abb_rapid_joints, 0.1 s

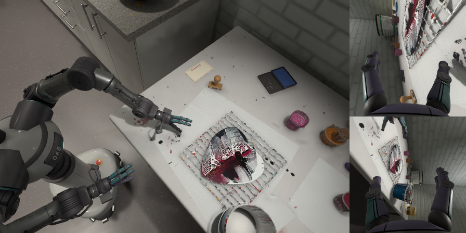R joints 160 29 23 129 -17 32 -22, 399 -81 170, 83 52 -17, 15 9 99, 83, tips 0 -50 96, 8 49 97, -8 49 97. L joints 128 7 13 83 -19 26 -1, 558 121 79, 92 -26 -28, -26 8 -96, 83, tips 0 56 93, 8 -49 97, -8 -49 97. Torso joints 99. Camera 527 -203 793, -1 46 -89, 100 5 2
T_ROB_R: MoveAbsJ [159.8,29.0,22.6,129.0,-17.2,31.8,-21.7], vmax, fine, tool0;
T_ROB_R: g_MoveTo 83.2;
T_ROB_R: Set_thumb [0.0,-49.9,96.1];
T_ROB_R: Set_index [7.6,49.0,96.8];
T_ROB_R: Set_middle [-7.6,49.1,96.8];
T_ROB_L: MoveAbsJ [127.7,6.9,12.9,82.8,-19.1,26.3,-0.7], vmax, fine, tool0;
T_ROB_L: g_MoveTo 83.2;
T_ROB_L: Set_thumb [0.0,56.1,93.1];
T_ROB_L: Set_index [7.6,-49.4,96.7];
T_ROB_L: Set_middle [-7.6,-49.4,96.7];
Set_torso [99.3];

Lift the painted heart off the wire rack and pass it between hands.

T_ROB_R: Set_index [7.6,49.0,96.9];
T_ROB_R: Set_middle [-7.6,49.0,96.9];
T_ROB_L: MoveAbsJ [127.5,6.8,12.9,82.5,-19.1,26.2,-0.6], vmax, fine, tool0;
T_ROB_L: Set_thumb [0.0,50.6,95.9];
